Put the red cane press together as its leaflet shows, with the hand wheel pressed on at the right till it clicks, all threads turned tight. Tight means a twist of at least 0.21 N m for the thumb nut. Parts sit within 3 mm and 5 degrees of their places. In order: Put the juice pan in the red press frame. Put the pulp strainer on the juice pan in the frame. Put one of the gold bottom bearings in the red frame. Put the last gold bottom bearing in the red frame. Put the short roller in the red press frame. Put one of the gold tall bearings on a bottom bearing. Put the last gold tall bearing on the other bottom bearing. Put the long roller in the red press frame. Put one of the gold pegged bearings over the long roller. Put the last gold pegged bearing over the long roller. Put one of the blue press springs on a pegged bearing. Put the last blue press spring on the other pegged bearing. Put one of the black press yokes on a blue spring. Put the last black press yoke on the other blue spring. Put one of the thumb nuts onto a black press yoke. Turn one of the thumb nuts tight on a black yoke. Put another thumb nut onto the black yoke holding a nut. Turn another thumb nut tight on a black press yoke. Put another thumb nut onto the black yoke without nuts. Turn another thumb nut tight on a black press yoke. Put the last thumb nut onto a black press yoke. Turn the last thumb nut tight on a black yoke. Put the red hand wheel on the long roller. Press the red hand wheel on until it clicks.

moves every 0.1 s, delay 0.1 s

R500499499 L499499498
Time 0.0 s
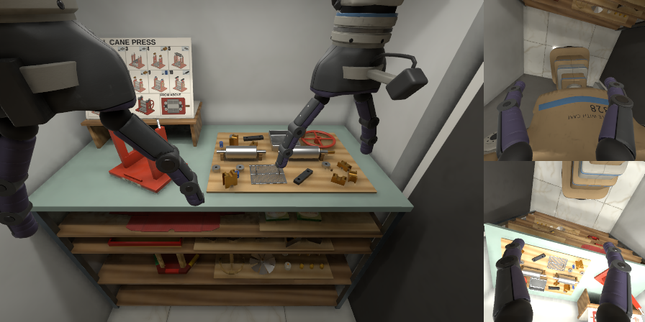C536 R534544319500600500403500476126t500426646i500574647e576478280 L472538285500600500597500525126t500575646i500426647e435475240 E485536

Lt500502499i500498499
L500499499t500510494i500490495
R499499498 L500499499t500519488i500480489
Lt500523483i500475484
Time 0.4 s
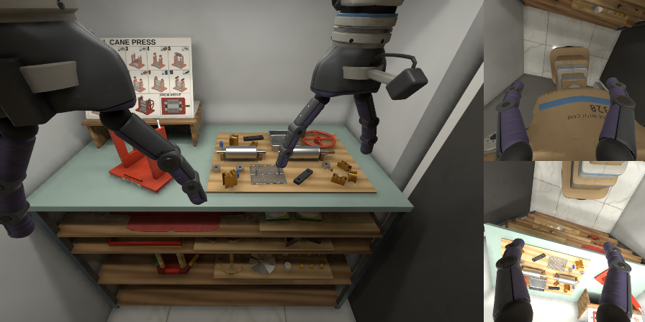C536 R535544319500600500403500476126t500426646i500574647e576478280 L472538285500600500597500525126t500580643i500421644e435475240 E485536

Lt500519485i500480486
hold
Lt500503496
Lt500500499
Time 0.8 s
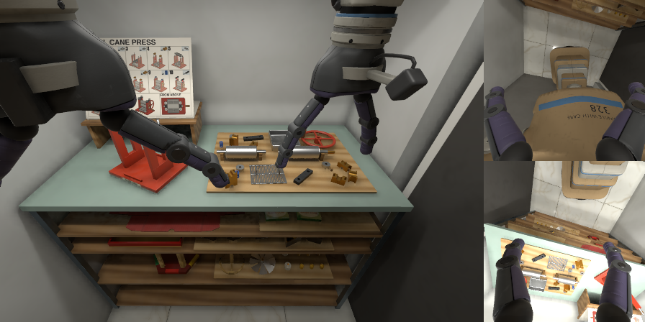C536 R534545319500600500403500476126t500426646i500574647e576478280 L472538285500600500597500525126t500602627i500399630e435475240 E485536

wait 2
L499500499499499498500
L499501499498498496500
L499502498497496494500
L499502498496494492500
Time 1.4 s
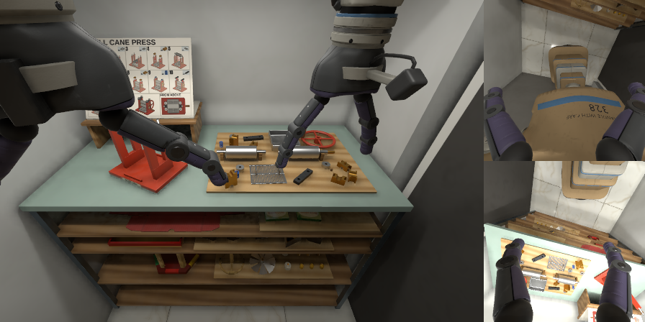C536 R534545319500600500403500476126t500426646i500574647e576478280 L471538285502600499597499526126t500601627i500398629e433475241 E485536

L498503499494492490500
L496503499492490488500
L495504500491488486500
L493504501489486485500
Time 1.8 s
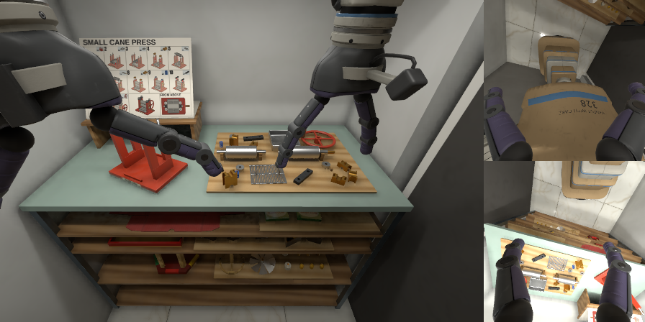C536 R534545319500600500403500476126t500426646i500574647e576478280 L471539285517598491592487538126t500601627i500398629e422479247 E485536

L490504502487483484500
L486505504485480483500
L482507506484477482500
L477508507482474482500
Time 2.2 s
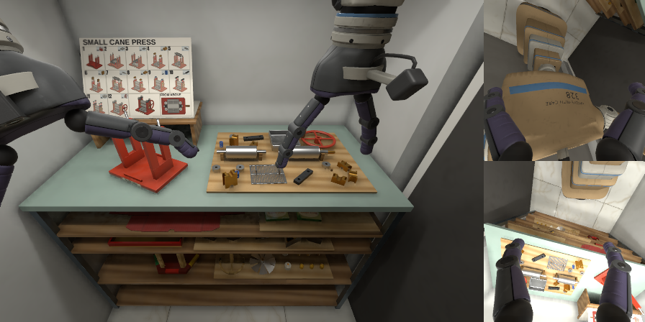C536 R534545319500600500403500476126t500426646i500574647e577478280 L468542286544588481574477563126t500601627i500398629e402492255 E485536

L471511508479471483500
L466515508477470484500
L462519507475467485500
L456524505472464487500e462557469
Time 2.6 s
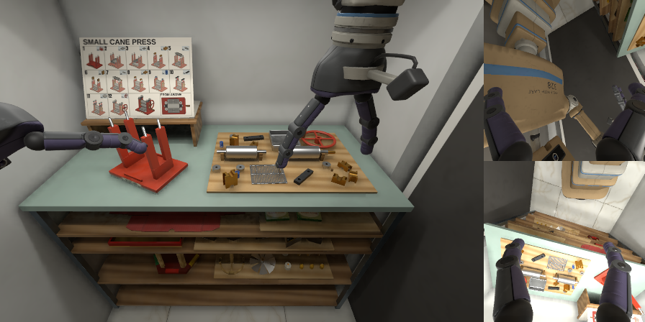C536 R535544319500600500403500476126t500426646i500574647e577478280 L457546290572567482535487593126t500601627i500398629e380515253 E485536

L450529502471463489500e467553460
L446534497469462491500e473545451
L444536491468461493500e480535443
L443537484468461495500e486524439
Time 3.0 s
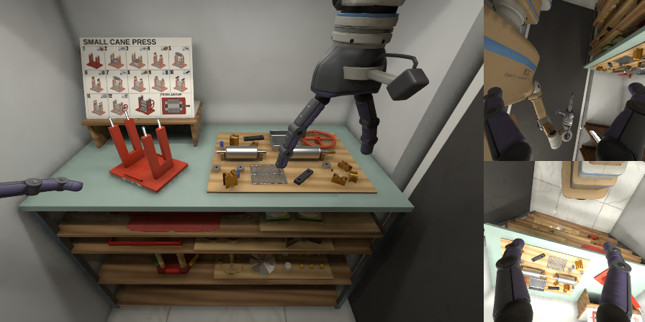C536 R535544318500600500403500476126t500426646i500574647e577478280 L436559292587549503481528594126t500601627i500398629e365538235 E485536

L443537476467461498500e492511438
L445534470467462500500e499496440
L446530464467463503500
L449524460468464505500e510475452
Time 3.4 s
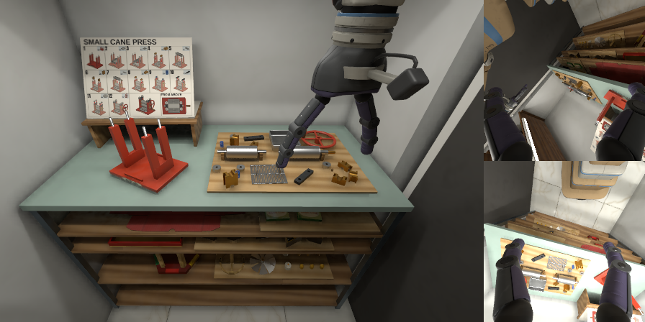C536 R535544319500600500403500476126t500426646i500574647e577478280 L413573285581552527443563552126t500601627i500398629e361543206 E485536

L454518459470466507500e512468460
L458512459472468510500e516458469
L464505461474471512500e517456480
L469500463475474512500e518454490
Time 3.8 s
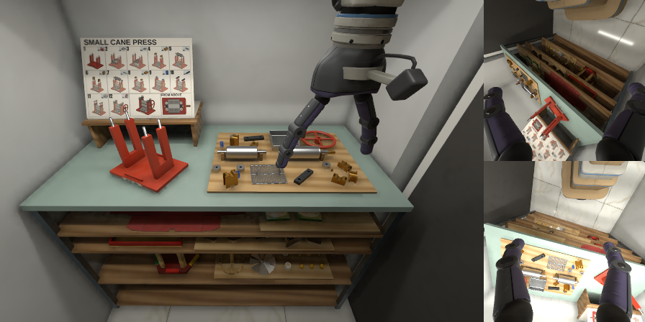C536 R535544319500600500403500476126t500426646i500574647e577478281 L390584269559573536427567484126t500601627i500398629e367528187 E485536

L473496468478477513500e518455498
L477492472480480514500e519457505
L482490477483483513500e518461510
L486490483486486512500e517465514
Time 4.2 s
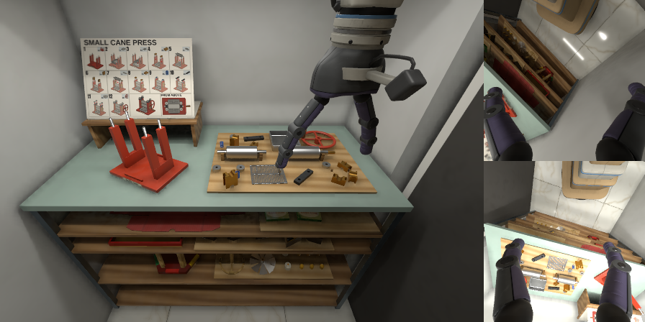C536 R535545319500600500403500476126t500426646i500574647e577478281 L375585254530592524433539437126t500601627i500398629e375509185 E485536

L489490487487488512500e516469516
L492491490489490511500e513476517
L494492492492493508500e511481514
L496493494495496506500e509486512
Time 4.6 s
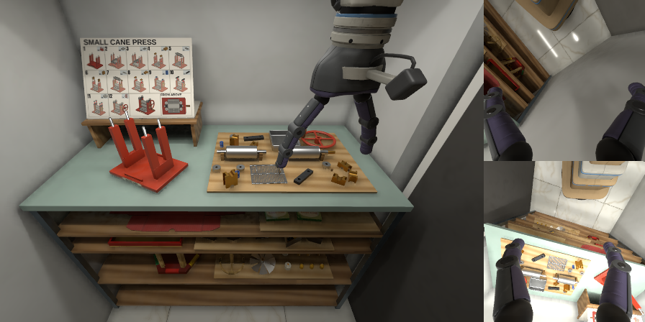C536 R535544319500600500403500476126t500426646i500574647e577478281 L368581247509599508444511418126t500601627i500398629e382495191 E485536

L498495497496497505500
L500497498
hold
L501498499
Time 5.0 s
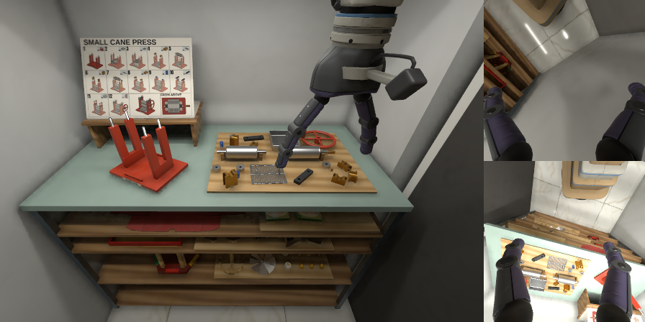C536 R535544319500600500403500476126t500426646i500574647e577478281 L366579245500600500449500414126t500601627i500398629e385491194 E485536

hold
hold
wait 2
L502497498
hold
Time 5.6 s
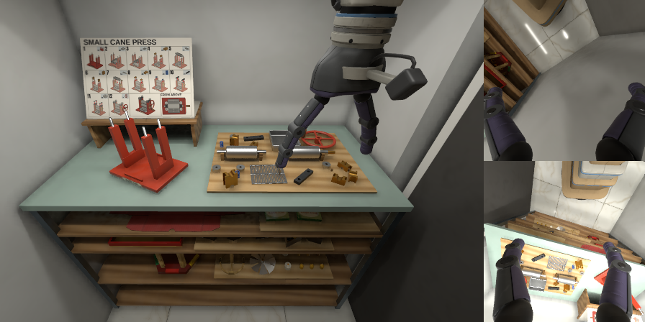C536 R535544319500600500403500476126t500426646i500574647e577478281 L366579244500600500449500414126t500601627i500398629e385491194 E485536

hold
hold
hold
B501500497
B502500491
